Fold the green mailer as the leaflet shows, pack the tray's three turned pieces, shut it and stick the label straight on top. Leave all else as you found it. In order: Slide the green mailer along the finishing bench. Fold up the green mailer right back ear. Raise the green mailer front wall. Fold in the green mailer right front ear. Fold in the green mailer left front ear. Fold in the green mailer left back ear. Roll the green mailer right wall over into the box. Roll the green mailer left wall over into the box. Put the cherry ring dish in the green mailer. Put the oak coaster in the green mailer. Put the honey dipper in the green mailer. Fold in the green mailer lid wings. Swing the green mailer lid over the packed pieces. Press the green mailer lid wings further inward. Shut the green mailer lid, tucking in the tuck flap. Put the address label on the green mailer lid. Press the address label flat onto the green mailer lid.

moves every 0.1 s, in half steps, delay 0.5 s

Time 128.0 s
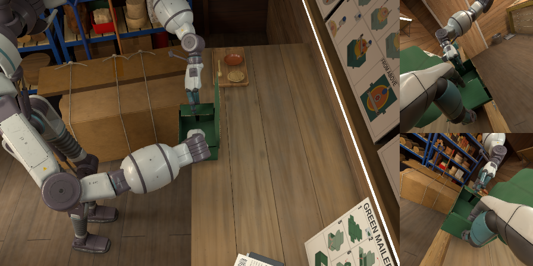C546 R480811513502599517504483598000t522547652i526570653m509556579e383755428 L477800572502598479493521597050t521488654i521391654m508445593e416697684

L502510502482500499500
Li500502500
Li500502500
hold
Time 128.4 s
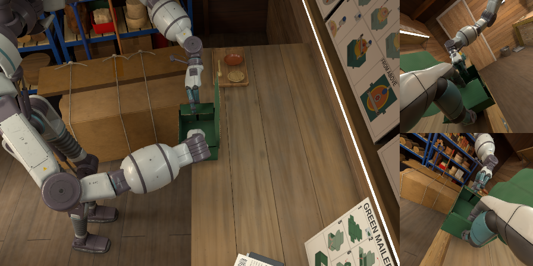C546 R480811513502599517504483598000t522547652i526570653m509556579e383755428 L477803572504591459494541591049t521489654i521393654m508445593e406717690

hold
hold
L502500498t500499499i500503500
L504500496498498500500t500498499i500504500
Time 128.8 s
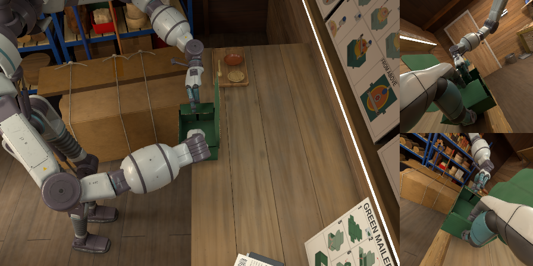C546 R480811513502599517504483598000t522547652i526570653m509556579e383755428 L477804572504588452494548588048t521489654i522396654m508445593e404722691

L506498494t501486499i501515499m500501497
L504500494496500500500t502473497i503527497m500501496
L502500494t502469496i504530495m500500496
L500502494498500500500t502470494i504526494m500500496
L499502492498500500500t502473494i503522494m500500496
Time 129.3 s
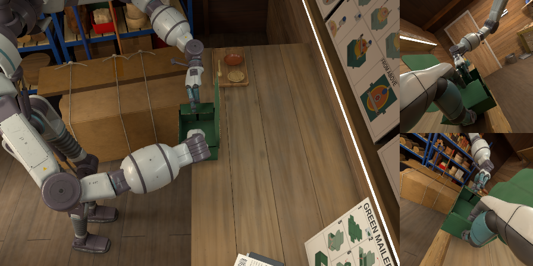C546 R480811513502599517504483598000t522547652i526570653m509556578e383755428 L477803571504587451493549587045t521487653i522399654m508445593e403723691

L499502490t501481497i501513498m500500496
L499504490500500500500t500488498i500506500m500500496
L499502488t500492499i500501501m500500496
Lt500499500i499496501m500500496
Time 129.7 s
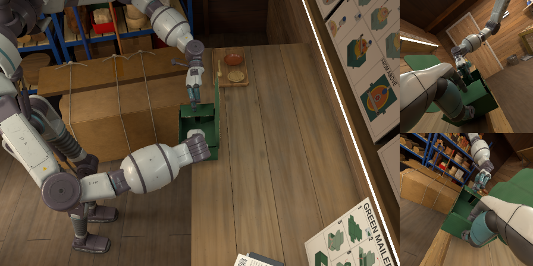C546 R480811512502599517504483598000t522547652i526570653m509556578e383755428 L478803571504586449493551586022t522474653i524417653m508446587e403724691

L499500492t500502500m500499498
L498500496502500500500t500502500i500499500m500500501
L498500496t500500501i500497501m500500513
L500500496504500500500t500496500i500501500m500500512
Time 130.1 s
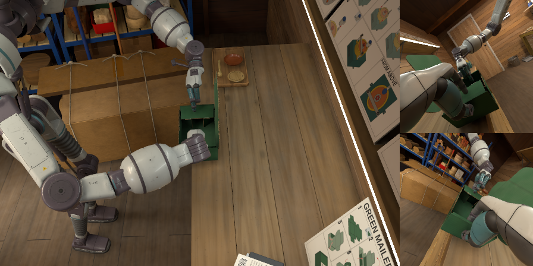C546 R480811512502599517504483598000t522547652i526570653m509556578e383755428 L478803569504585448493552585017t521469652i523419654m508446582e403725690

L500500496t500494500i500503500m500500506
L500500498504500502500t500494499i500505499m500500498
L498502500504500502500t501494499i501505499m500500496
L500504498t501495499m500500497
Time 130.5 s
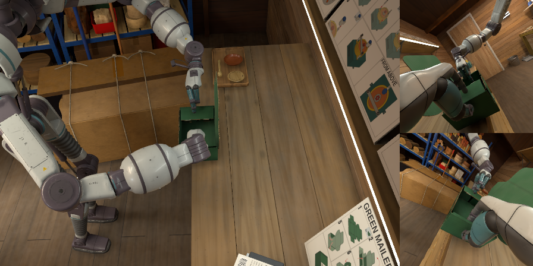C546 R480811512502599517504483598000t522547652i526570653m509556578e383755428 L477803569505586449493551586021t521472653i523415654m509446588e403725690

L500510498m500500497
L500510498502500500500
L500510498504500500500i500503500
Lm500500499
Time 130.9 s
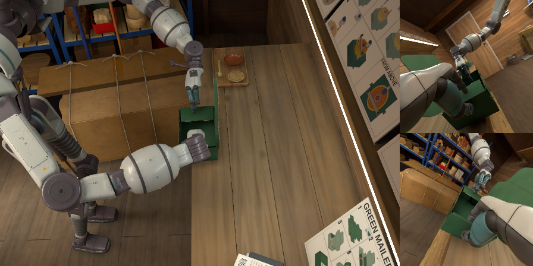C546 R480811512502599517504483598000t522547652i526570653m509556578e383755428 L477803569504587452493549587015t521468653i523418654m509446588e404723690

hold
Lt500498500i500504499m500499498
Lm500499497
Lt500499500i500502500
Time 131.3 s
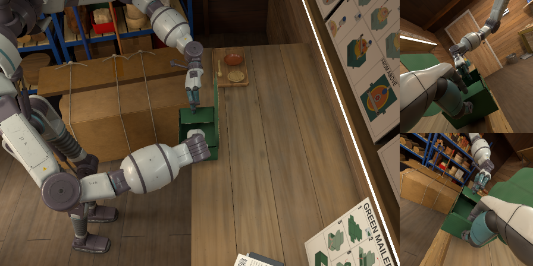C546 R480811512502599517504483598000t522547652i526570653m509556578e383755428 L477804568504588453493548588013t522465652i523418654m509446586e405723689

Lt500501500i500501500m500501500
L500504496504500502500t500498500i500504499m500501502
L499506492510500501500
L499508488516500501500t500497500
L499512488524500502500m500500502
L499514490528500504500t501496499i500502500
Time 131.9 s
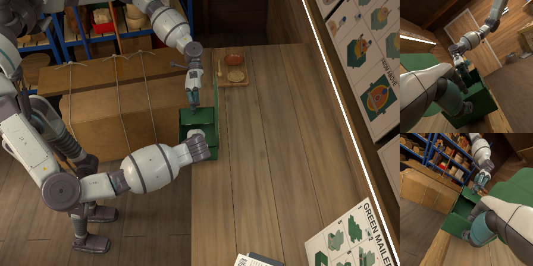C546 R480811512502599517504483598000t522547652i526570653m509556578e383755428 L477804568504588453493547588013t521465652i523419654m509445583e405722689

L499514492530500504500m500500502
L499516492532500504500
L499516492536500503500m500500501
L502516496536500501500
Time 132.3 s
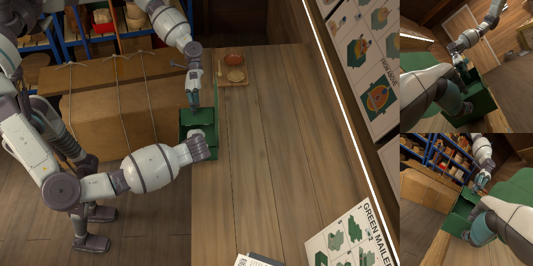C546 R480811512502599517504483598000t522547652i526570653m509556578e383755428 L477805567504591460493540591012t521466653i523421654m509446585e409716687

L502516498532500502500
L500518500528500502500t500499500i500501500
L502518504524500502500t500501500i500501500e532448441
L504514506518500501500i500501500e521468458
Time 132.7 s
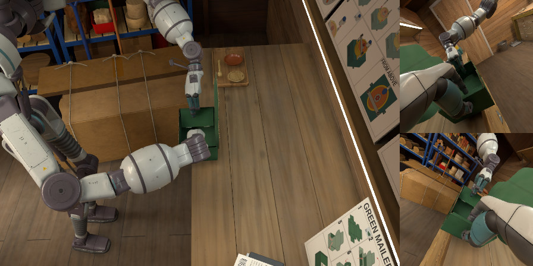C546 R480811512502599517504483598000t522547652i526570653m509556578e383755428 L477807567502598479492521597011t521465652i523421654m509446587e419700679

Li500501500
hold
hold
hold
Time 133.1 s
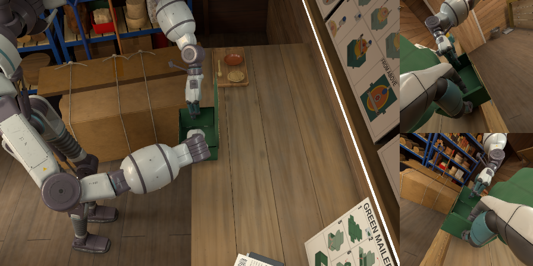C546 R480811512502599517504483598000t522547652i526570653m509556578e383755428 L477810567500600501491499600010t522464652i523420654m509446587e428686666

hold
L500504500t500501501i500498500m500500506
Lt500498501
L500506502
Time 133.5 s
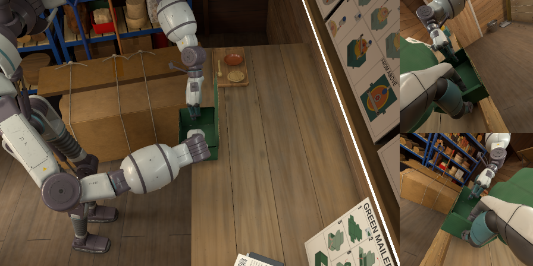C546 R480811513502599517504483598000t522547652i526570653m509556578e383755428 L477811568500600505491495600012t521465652i523420654m509446587e429684664

Lt500496500i499499500
Lt500496500
Lt500496500i500499500
Lt500497500
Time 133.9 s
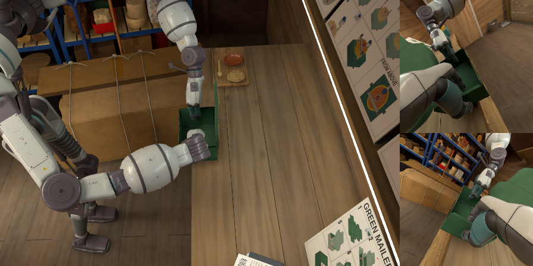C546 R480811513502599517504483598000t522547652i526570653m509556578e383755428 L477810568501600505491495600012t521464653i523417655m509447590e429684664

L500508500498500502500t500497500
L500508502490500501500t500497499i500505499
L500506504478502500500t501484495i502518496m500499500
L499508508468500500500t503471489i505529491m500500497
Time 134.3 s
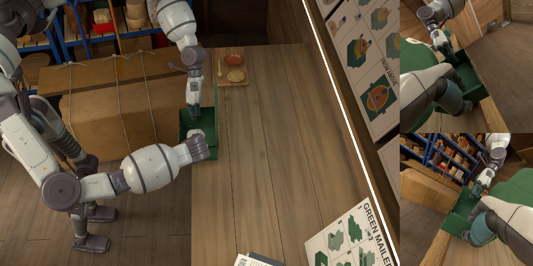C546 R480811513502599517504483598000t522547652i526570653m509556578e383755428 L477810568501600505491495600008t522460653i523415655m509447590e429683664

L499508512466500499500t504466486i505529489m500500496
L501508508476500498500t504465485m500500496
Lt504468486i504526490m500500496
Lt505470488m500500496
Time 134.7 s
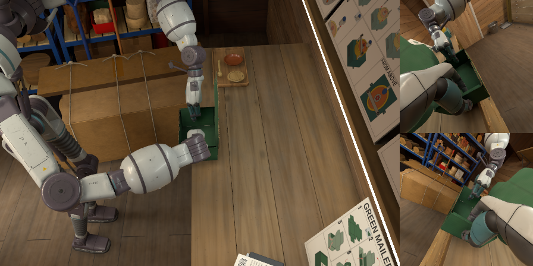C546 R480811513502599517504483598000t522547652i526570653m509556578e383755428 L477810568501600496492504600004t521459653i524423653m509446590e426689669

Lm500500496
hold
L502506496502500502500t502485495i502515496m500500499
L502508496506500502500t500501500i500501500m500500502
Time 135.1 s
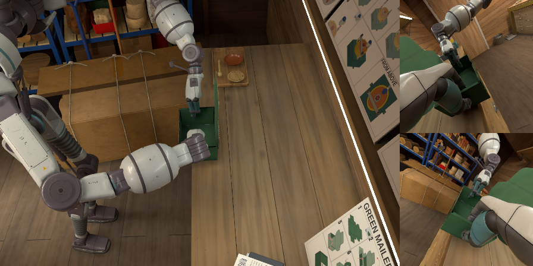C546 R480811513502599517504483598000t522547652i526570653m509556578e383755428 L477811569502599483492517598000t521454652i523421654m509446584e418703679

L501508492512500501500i500500499
L501508492520500501500i500499500
L503504492526500502500t500500499
L501504492528500502500
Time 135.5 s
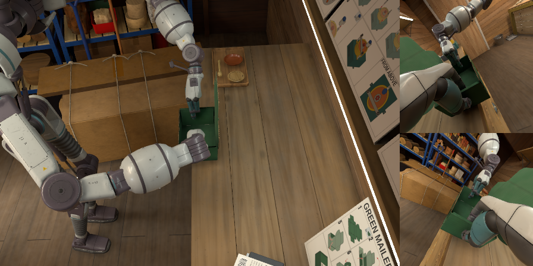C546 R480811513502599517504483598000t522547652i526570653m509556578e383755428 L477811569502599483492517598001t521454652i523421654m509446581e419702679

L502502494522500502500t502491498i501508498m499500509
L502500498512500501500t503478494i503520494m500500506
Lt504468488i505530489m500499501
Lt504469487m500499497
